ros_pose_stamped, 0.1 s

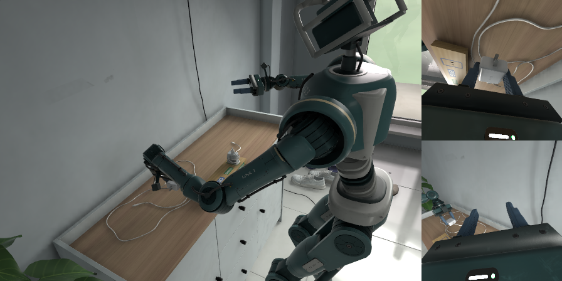R 522 -236 329, 80 60 0, 59 -79 19, 62. L 569 202 77, 6 -42 -90, 100 8 2, 50. Base. Camera -104 895 809, 49 -71 -50, -84 -53 -8
right_pose: {position: {x: 0.5225, y: -0.2359, z: 0.3287}, orientation: {x: -0.646, y: -0.287, z: -0.690, w: 0.157}}
right_gripper: {position: 0.0618}
left_pose: {position: {x: 0.5689, y: 0.2018, z: 0.0774}, orientation: {x: 0.663, y: 0.716, z: -0.140, w: 0.169}}
left_gripper: {position: 0.0498}
base: {forward: 0.0000, left: 0.0000, turn_left: 0.000}

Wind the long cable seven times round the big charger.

right_pose: {position: {x: 0.5230, y: -0.2368, z: 0.3288}, orientation: {x: -0.561, y: -0.432, z: -0.706, w: -0.010}}
left_pose: {position: {x: 0.5698, y: 0.1953, z: 0.1360}, orientation: {x: 0.682, y: 0.687, z: -0.133, w: 0.213}}
left_gripper: {position: 0.0402}
base: {forward: -0.0001, left: 0.0000, turn_left: 0.000}
